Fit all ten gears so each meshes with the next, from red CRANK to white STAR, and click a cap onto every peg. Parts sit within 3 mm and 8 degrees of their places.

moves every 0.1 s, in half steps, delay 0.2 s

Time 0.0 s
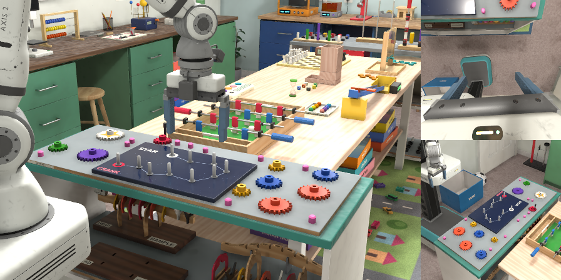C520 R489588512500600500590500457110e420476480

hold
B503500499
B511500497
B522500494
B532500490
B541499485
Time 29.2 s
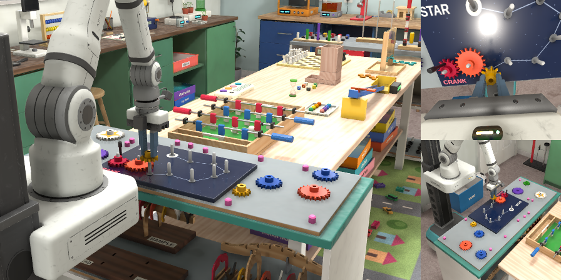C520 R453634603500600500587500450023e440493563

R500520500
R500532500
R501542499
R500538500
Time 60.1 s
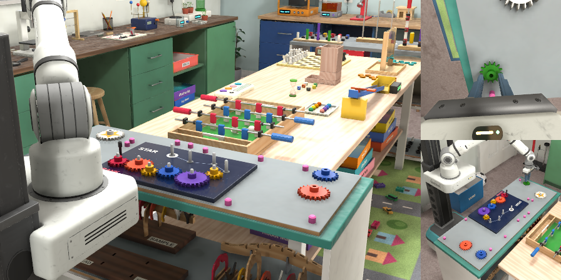C520 R372643663500600501587501450033e394528593

R501516499
R500506500
hold
hold
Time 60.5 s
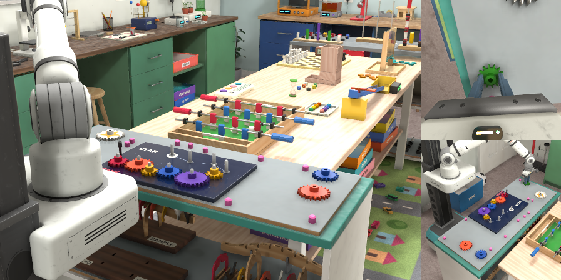C520 R372648663500600501587500450033e394531594

hold
R500500500500500500467
hold
hold
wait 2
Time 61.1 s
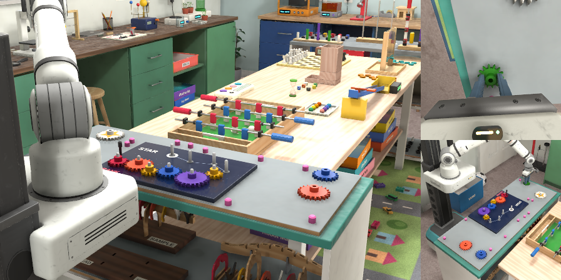C520 R372648663500600501587500450024e394531595

hold
R501490499
R503474500
R512450495
R530428487
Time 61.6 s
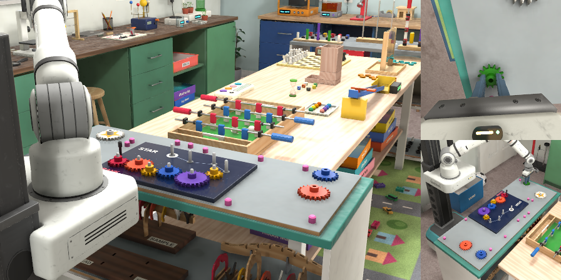C520 R372648663500600501587500450023e394531594

R555422477
R579434469
R597458463
R605478460499502499500
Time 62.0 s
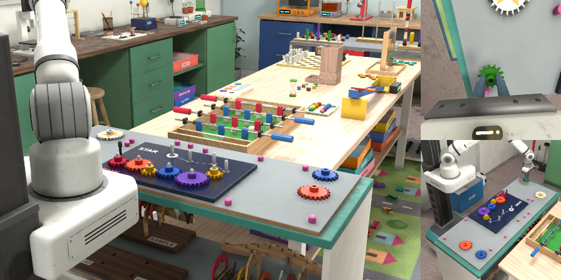C520 R377635661500600501587501450023e398520590

R608490457
R608496457499502499500
R608498457
R608500457500502500500
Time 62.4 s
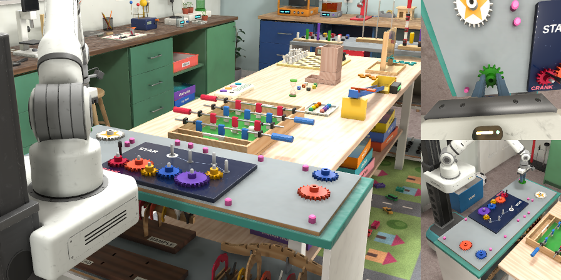C520 R398630652500600501586500450023e409510584

R607500456
R607498459499504499500
R608498457499504499500
R608498457
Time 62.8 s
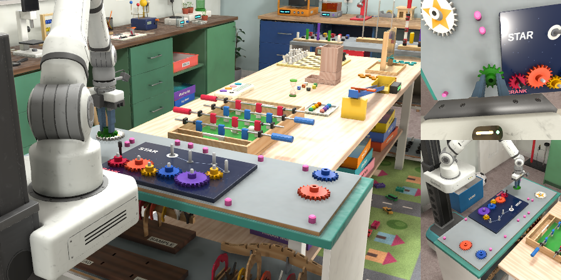C520 R419630643499600501586501449023e421504580

R608500457500502500500
R607500459501504499500
R608500457
R608498457499502499500
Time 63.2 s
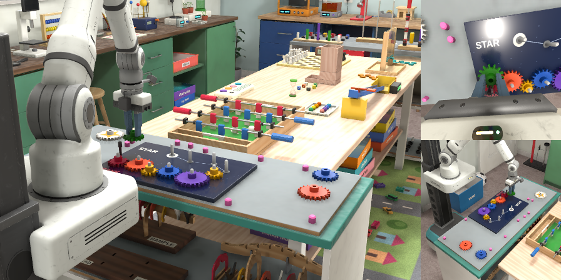C520 R441630635499600500585501447023e432500575

R608498457499502499500
R607500459
R607500459
R608500457500502500500
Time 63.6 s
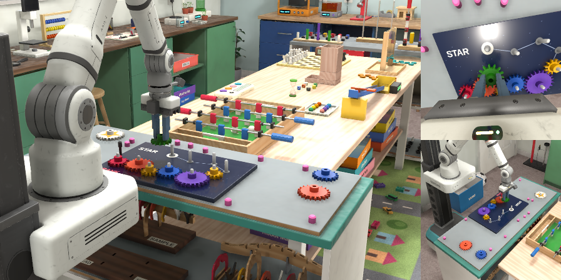C520 R463630626500600500584500445023e444499571

R608500457
R608500457
R605502460
R603508460
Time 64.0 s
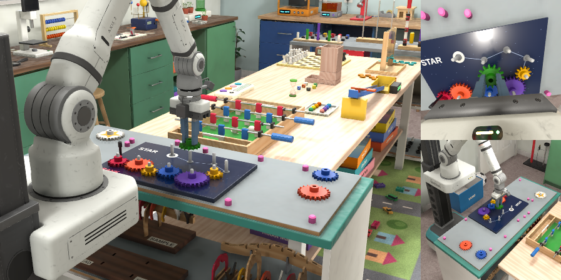C520 R484630617499600501583501444023e455499566

R584514465
R558518477
R529516488
R511510497
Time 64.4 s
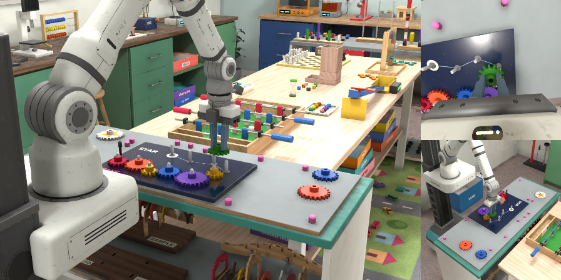C520 R504631608499600501583501444023e466502562

hold
hold
R497500500
hold
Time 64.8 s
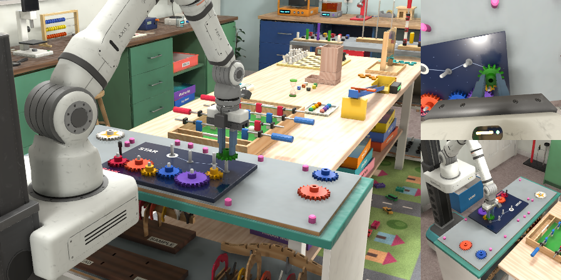C520 R508634607500600500583500444023e469504562

hold
R500500500
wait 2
R500504497500502500500
R500510497
R499516499
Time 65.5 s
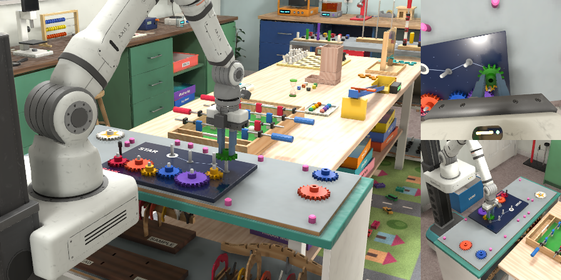C520 R508634607500600500583500444023e469504562

R500520500
R500532500
R500542500
R500540500
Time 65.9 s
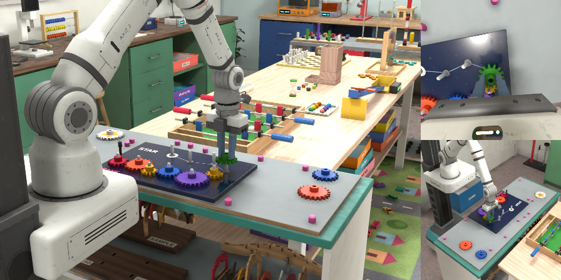C520 R508637607500600500583500444023e470506563

R500526500
hold
R500502500
hold
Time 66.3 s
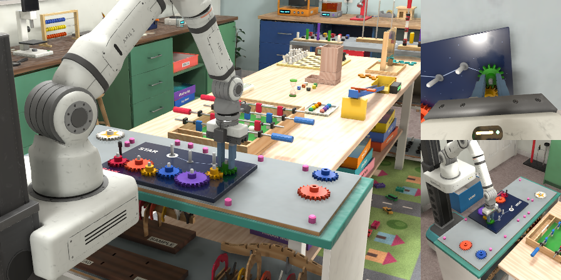C520 R508644607500600500583500444023e473510566

hold
R500500500500500500510
hold
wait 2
R501490499
